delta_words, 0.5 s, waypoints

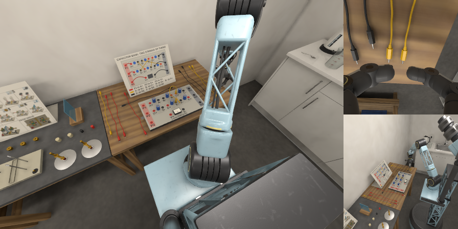R 375 711 740, 12 99 -7, 85 -6 52, 18, tips 0 -22 158, 30 125 157, 0 19 160, -30 124 158. Base. Camera 789, 0 83 56, 100 0 0

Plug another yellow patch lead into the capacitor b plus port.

R right 23 down 6 near 1 tipnear 3 cw 5 tipright 3 close 1t500499500i500499500m500500500r500502498 B500500500
